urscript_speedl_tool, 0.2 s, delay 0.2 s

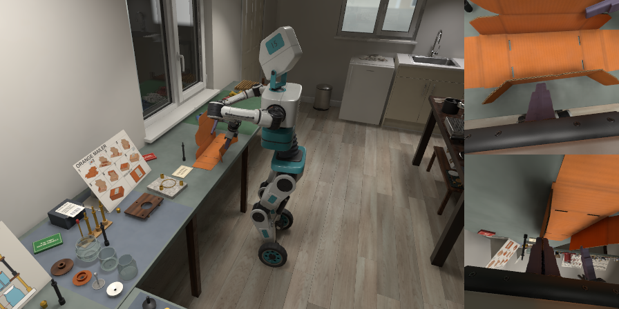R -142 982 1965, -27 50 -82, 95 -3 -32, 3. L -28 1002 1788, -23 94 25, 31 -17 94, 0. Base. Camera 1064, 1 51 86, 100 -1 0

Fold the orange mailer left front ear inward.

speedl(in_tool([0.000, 0.000, 0.000, 0.00, 0.00, 0.00]), a=5) # right
rq_move(254) # right
speedl(in_tool([-0.049, -0.074, 0.001, -0.51, -0.17, -0.44]), a=5) # left
rq_move(254) # left
set_base([0.000, 0.000, 0.00])
